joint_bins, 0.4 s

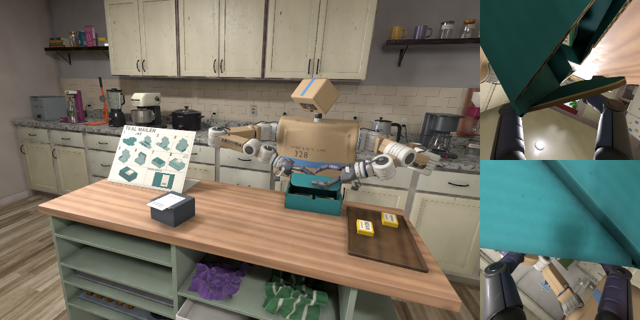R joints 92 46 -98 132 -15 -9 -51, 344 3 93, 18 91 -37, -72 -13 -68, 99, tips 0 -58 146, 0 58 146. L joints 87 32 -69 81 -54 44 -8, 432 26 144, -21 -92 -34, 91 -5 -41, 50, tips 0 33 146, 0 -33 146. Torso joints 388. Base. Camera 1430 27 468, -92 -29 -27, -31 95 3

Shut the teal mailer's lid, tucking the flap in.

128 128 128 128 128 128 128 199 128 127 128 128 128 128 120 119 130 107 115 151 154 102 128 128 128 128 128 128 128 128 128 128
